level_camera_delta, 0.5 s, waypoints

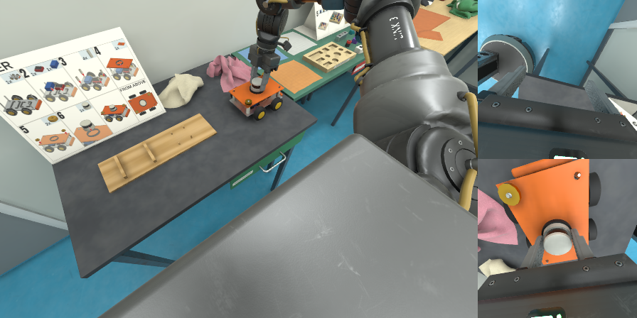R 73 445 627, -14 99 -10, 60 0 -80, 49. L -558 362 21, 0 100 0, -65 0 76, 110. Base. Head -36 58. Camera 1324, 0 84 54, 100 0 0

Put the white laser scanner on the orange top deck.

R499498499500500500490 L500500500 B500500500
